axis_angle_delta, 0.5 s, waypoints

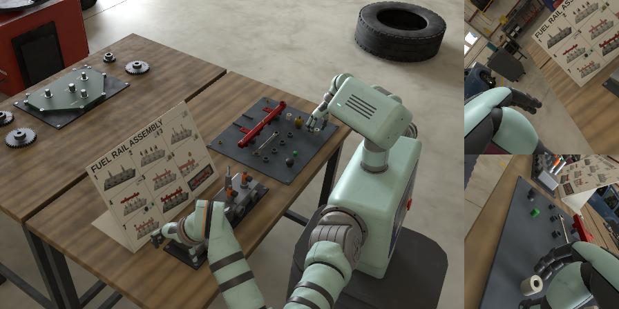R 342 -497 22, 0 0 -100, 57 82 0, 38, tips 13 14 105, 20 65 105, 5 65 105. L 359 423 273, 0 0 -100, -100 0 0, 81, tips 13 10 103, 18 -89 104, 3 -89 105. Base. Camera -67 970 1170, 35 -67 -66, -87 -49 3

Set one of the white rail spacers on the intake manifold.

right position: 0.0 0.2 -0.4; gripper: 3.7; thumb: -0.1 0.0 -0.1; index: 0.0 0.0 0.0; middle: 0.0 0.0 0.0
left position: 0.0 0.0 0.0; rotation: -0.12 -0.99 0.00 0.1
base: 0.0 0.0 0.0
